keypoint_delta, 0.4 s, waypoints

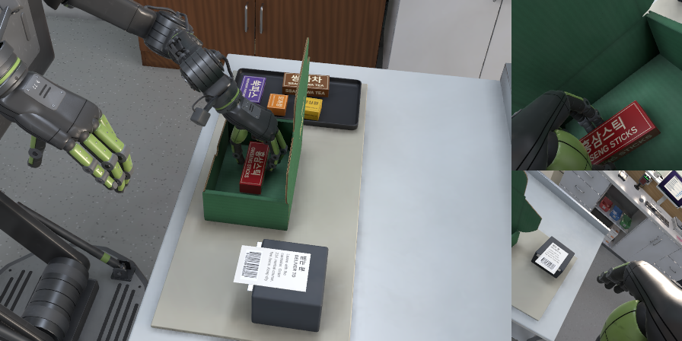R -215 562 595, 0 100 0, 99 0 -16, 96, tips 15 -12 123, 21 106 124, 4 106 125, -13 107 122, -28 104 102. L 7 892 960, 0 100 1, -99 0 17, 44, tips 15 -17 125, 24 -76 126, 6 -76 125, -10 -42 56, -22 -42 51. Base. Camera 925, 0 69 72, 100 -1 0

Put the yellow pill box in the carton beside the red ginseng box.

R500500500 L500500500487500502513500498t500506500i500493500m500493500r500501508l501502505 B500500500
